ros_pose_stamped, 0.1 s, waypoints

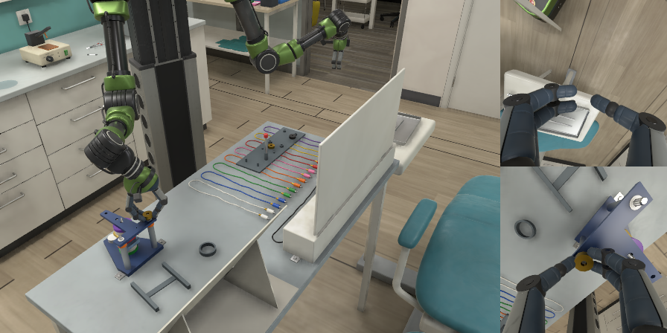R 577 -377 135, -1 0 -100, -39 -92 1, 16, tips 0 -18 143, 12 14 144, -12 15 145. L 163 709 181, 0 0 -100, -60 80 0, 17, tips 0 18 130, 12 -17 131, -12 -16 130. Base. Camera 1532 -634 909, -71 44 -55, 55 84 -3
right_pose: {position: {x: 0.5772, y: -0.3768, z: 0.1348}, orientation: {x: 0.980, y: -0.201, z: -0.003, w: 0.003}}
right_gripper: {position: 0.0158}
right_thumb: {thumb_x: 0.0000, thumb_y: -0.0185, thumb_z: 0.1429}
right_index: {index_x: 0.0115, index_y: 0.0136, index_z: 0.1444}
right_middle: {middle_x: -0.0115, middle_y: 0.0153, middle_z: 0.1455}
left_pose: {position: {x: 0.1634, y: 0.7088, z: 0.1811}, orientation: {x: -0.315, y: 0.949, z: -0.002, w: 0.001}}
left_gripper: {position: 0.0172}
left_thumb: {thumb_x: 0.0000, thumb_y: 0.0178, thumb_z: 0.1297}
left_index: {index_x: 0.0115, index_y: -0.0171, index_z: 0.1313}
left_middle: {middle_x: -0.0115, middle_y: -0.0159, middle_z: 0.1302}
base: {forward: 0.0000, left: 0.0000, turn_left: 0.000}

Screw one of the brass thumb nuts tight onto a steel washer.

right_pose: {position: {x: 0.5778, y: -0.3775, z: 0.1360}, orientation: {x: 0.885, y: -0.465, z: -0.002, w: 0.001}}
right_gripper: {position: 0.0013}
right_thumb: {thumb_x: 0.0000, thumb_y: 0.0100, thumb_z: 0.1278}
right_index: {index_x: 0.0115, index_y: -0.0077, index_z: 0.1342}
right_middle: {middle_x: -0.0115, middle_y: -0.0096, middle_z: 0.1336}
left_pose: {position: {x: 0.1627, y: 0.7095, z: 0.1807}, orientation: {x: -0.315, y: 0.949, z: -0.003, w: 0.001}}
left_gripper: {position: 0.0171}
left_thumb: {thumb_x: 0.0000, thumb_y: 0.0173, thumb_z: 0.1297}
left_index: {index_x: 0.0115, index_y: -0.0176, index_z: 0.1312}
left_middle: {middle_x: -0.0115, middle_y: -0.0160, middle_z: 0.1302}
base: {forward: 0.0003, left: -0.0005, turn_left: 0.000}
